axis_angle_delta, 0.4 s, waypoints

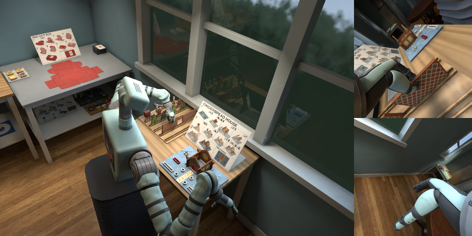R 307 -516 278, 0 0 -100, 70 -71 0, 81, tips 13 -10 103, 18 89 104, 3 90 105. L 415 314 100, 0 0 -100, -28 96 0, 3, tips 13 -32 105, 19 -48 107, 3 -48 107. Base. Camera -182 -951 1297, 35 68 -64, 91 -42 5

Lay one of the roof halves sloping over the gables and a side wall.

right position: -0.1 0.0 0.0
left position: -0.1 0.0 1.5; rotation: -0.48 0.77 0.42 0.1; gripper: 0.0; thumb: -0.1 -0.8 -0.3; index: 0.0 0.5 -0.1; middle: 0.0 0.4 -0.2
base: 0.0 0.0 0.0
